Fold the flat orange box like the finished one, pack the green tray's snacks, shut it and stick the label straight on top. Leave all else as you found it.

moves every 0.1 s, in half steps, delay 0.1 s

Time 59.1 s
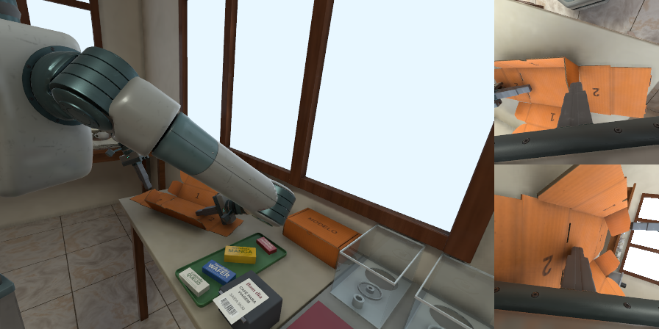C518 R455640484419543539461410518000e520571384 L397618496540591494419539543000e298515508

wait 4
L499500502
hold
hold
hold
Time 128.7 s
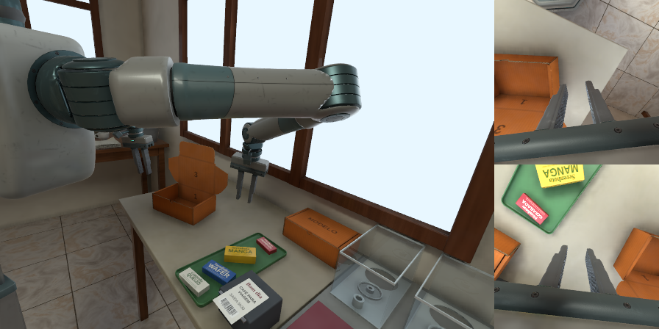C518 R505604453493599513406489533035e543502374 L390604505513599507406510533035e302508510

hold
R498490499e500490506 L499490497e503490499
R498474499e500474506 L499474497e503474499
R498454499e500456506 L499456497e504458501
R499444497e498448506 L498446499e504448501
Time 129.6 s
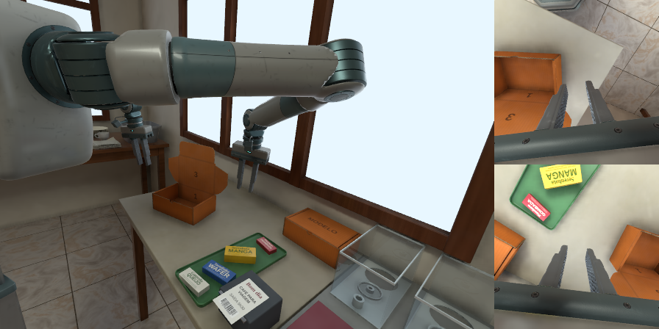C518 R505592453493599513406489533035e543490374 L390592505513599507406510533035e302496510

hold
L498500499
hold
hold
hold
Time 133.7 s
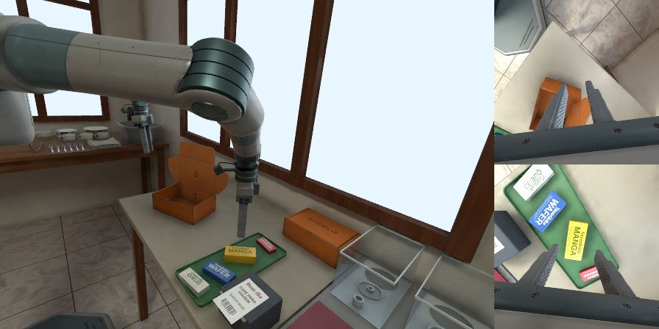C518 R504613416500600500502500600070e486501344 L388584526514599495503504600035e302489555

L500486506503540499500e507492498
L500486506503540499500e507490498
L500486506503542499500e507492498
L500488506504542500500e504494500
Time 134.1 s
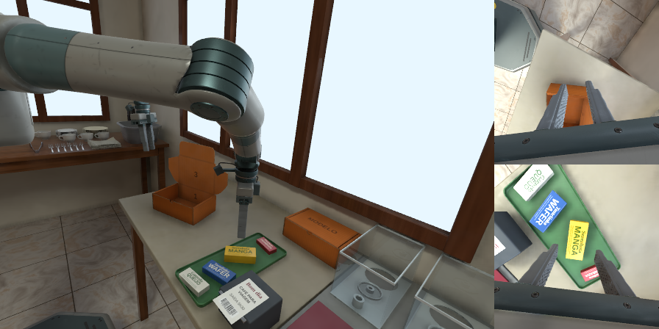C518 R504613415500600500503500600070e486501344 L388582527513599494528502596035e302487555

L500488506504540500500e504496500
L499492504503528499500e504500500
R498498499 Le504500500
hold
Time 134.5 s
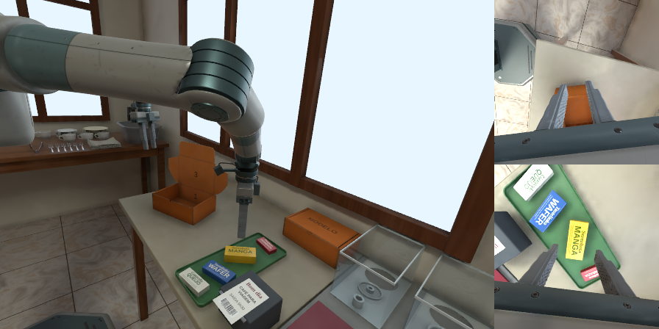C518 R504613415500600500503500600070e486501344 L388581528512599493548500588035e303486555

L498498499
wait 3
R498496499 L498498499
R501496498
hold
L498498499
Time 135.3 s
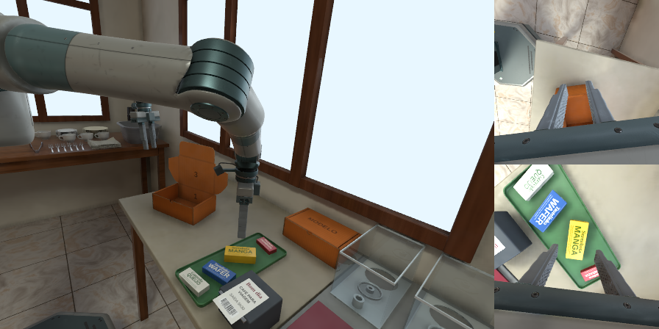C518 R504613415500600500503500600070e486501344 L389581528512599493548500588035e303486555

hold
hold
R497538501 L498498499
R497578501500502500500e504534536
R496610500e503554548
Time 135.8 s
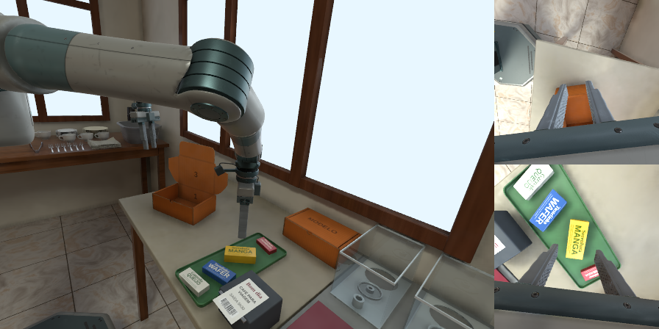C518 R504616415500600500503500600070e487504346 L389581528512599493548500588035e303486555

R497614501500502500500e500558549
R498600499e498556544
R498578499
R498546499
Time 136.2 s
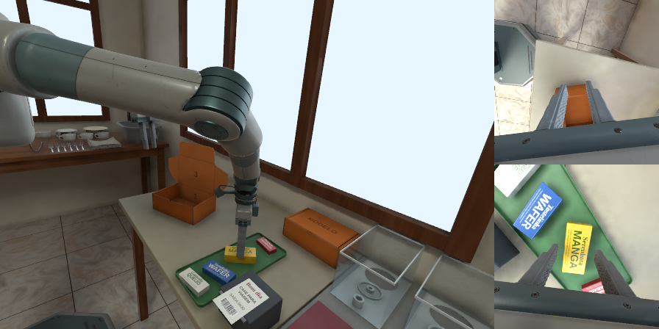C518 R504633416499600499504501600070e487511352 L389581528512599493548500588035e303486555

hold
hold
hold
R498496499501500498474
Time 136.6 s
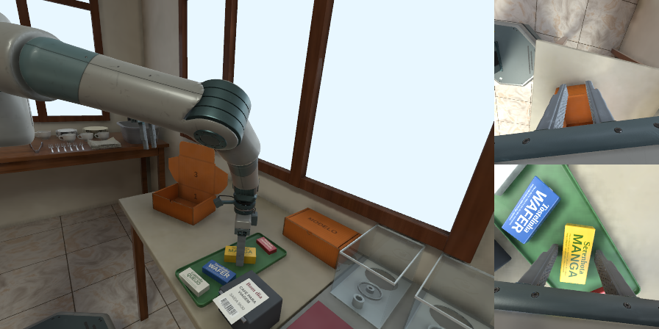C518 R504639416500600500504500600070e486515355 L389581528512599493548500588035e303486555

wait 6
R498496499
hold
hold
hold
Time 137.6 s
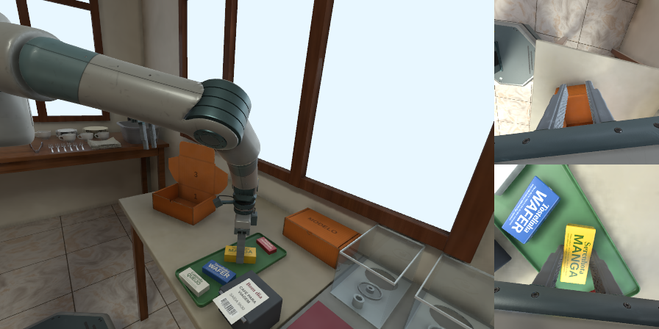C518 R504639416500600500504500600047e486515354 L389581528512599493548500588035e303486555

hold
hold
R498494499
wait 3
R498456499
R497416501
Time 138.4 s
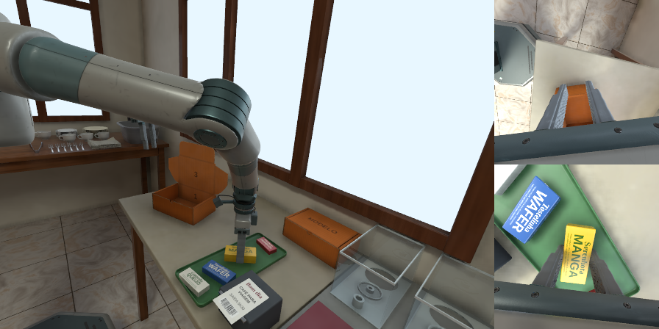C518 R504639416500600500504500600047e486515354 L389581528512599493548500588035e303486555

R494384504e504440467
R488380508499496502500e503442475
R472394528499488502500e504448500
R455414551499480502500
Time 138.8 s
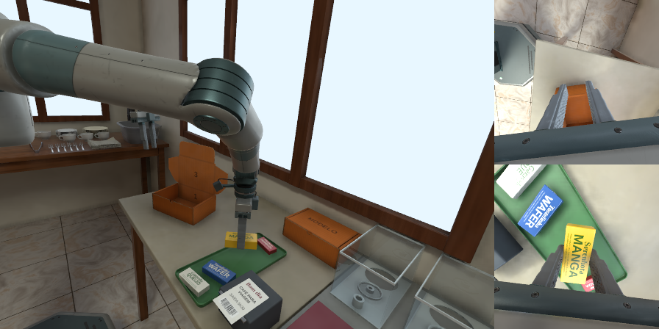C518 R504623416501600500503500600047e487506348 L389581528512599493548500588035e303486555

R436448572500472500500
R425472585500466500500
R419492589500462500500e506500586 L498498499
R418498591500462500500e503500598
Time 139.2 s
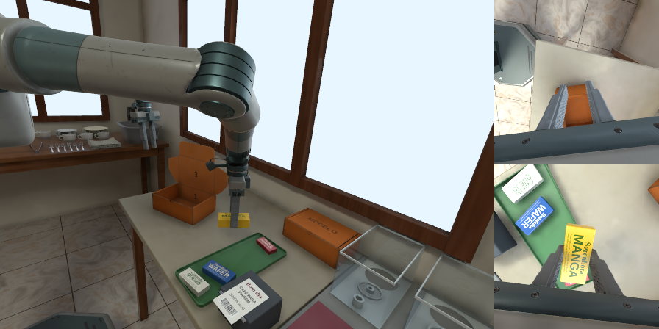C518 R495612427500600500488500599047e488501354 L389581528512599493548500588035e303486555

R418500591500462500500
R418498591500462500500
R418498591499462502500
R420498591502462501500e487510602
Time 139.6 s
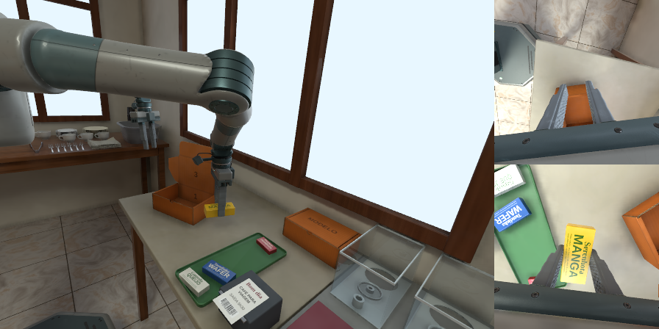C518 R481612443500600500466501594047e488501370 L389581528512599493548500588035e303486555

R420498591502462501500e482510602
R418498591502462501500e477510605
R419498589500462500500e473510605
R421498590500464500500e467510607
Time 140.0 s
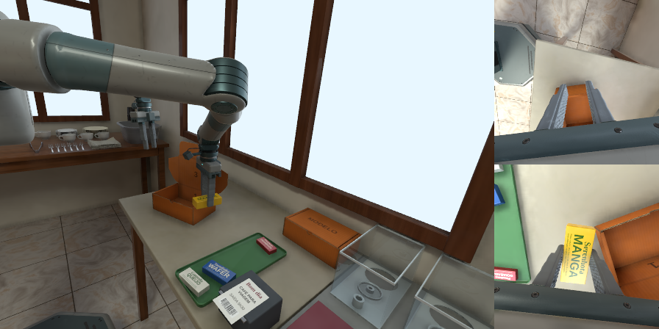C518 R467612460500600500445500583047e486503388 L389581528512599493548500588035e303485555

R421498590502464501500e464508606
R420498591502462501500
R421498590502462501500
R421500590500462500500
